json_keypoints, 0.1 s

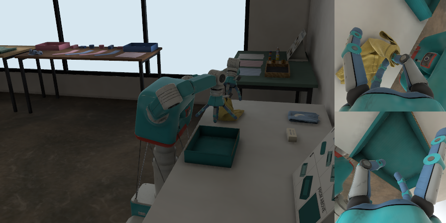R 381 -254 143, 0 -1 -100, 6 -100 1, 32, tips 0 -23 123, 97 0 108, 0 23 123, -96 0 109. L 375 98 137, -6 -54 -84, -7 -84 54, 0, tips 0 6 124, 75 0 122, 0 -8 120, -75 0 122. Base. Camera 699 -1791 781, -33 88 -35, 94 34 -4
{"right": {"points": [381.1, -253.5, 263.3, 379.3, -228.6, 143.1, 382.5, -280.4, 143.5], "thumb": [0.0, -22.8, 123.0], "index": [96.5, 0.0, 108.3], "middle": [0.0, 22.5, 123.0], "ring": [-95.9, 0.0, 108.8]}, "left": {"points": [382.3, 162.4, 237.9, 374.6, 89.4, 142.5, 376.1, 106.4, 131.4], "thumb": [0.0, 5.7, 123.8], "index": [75.3, 0.0, 121.7], "middle": [0.0, -8.0, 120.3], "ring": [-75.0, 0.0, 121.9]}, "base": [0.0, 0.0, 0.000]}

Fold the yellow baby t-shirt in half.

{"right": {"points": [380.9, -253.3, 263.4, 379.1, -228.3, 143.2, 382.4, -280.3, 143.6], "thumb": [0.0, -22.9, 123.0], "index": [96.5, 0.0, 108.5], "middle": [0.0, 22.5, 122.8], "ring": [-96.2, 0.0, 108.5]}, "left": {"points": [381.9, 148.0, 238.6, 374.7, 78.5, 140.5, 376.2, 95.6, 130.3], "thumb": [0.0, -17.8, 106.1], "index": [75.0, 0.0, 121.9], "middle": [0.0, 17.4, 101.9], "ring": [-75.2, 0.0, 121.3]}}
